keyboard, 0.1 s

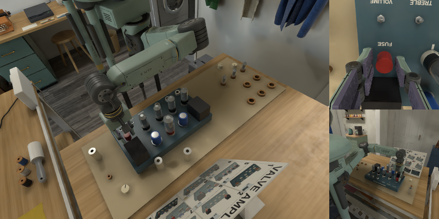R -211 556 339, 0 100 0, 79 0 61, 33. Base. Camera 655, -9 77 63, 99 12 0

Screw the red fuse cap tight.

> s1 q1 x14
